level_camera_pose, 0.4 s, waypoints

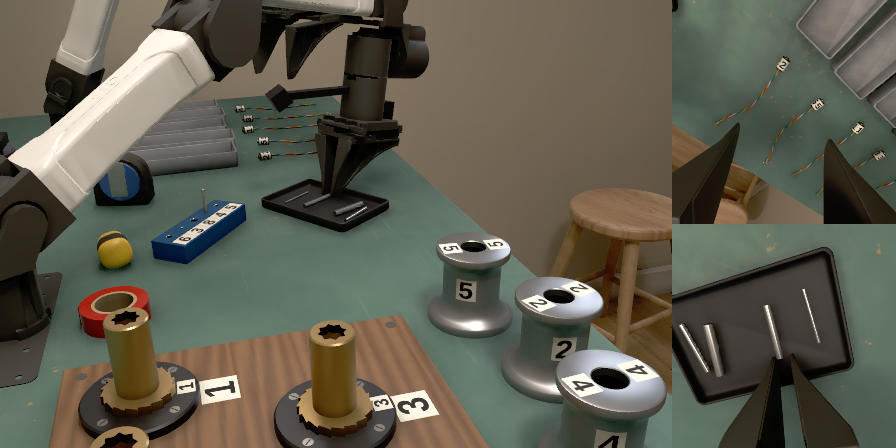R -17 312 831, -13 98 -12, -71 -1 71, 13. L -100 195 1038, 2 100 0, -70 1 72, 75. Camera 329, -1 40 92, 100 3 0
R496578458487598488429499571013 L475549510502600500430501572075

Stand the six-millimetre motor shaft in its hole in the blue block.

R496578457487598488429499571013
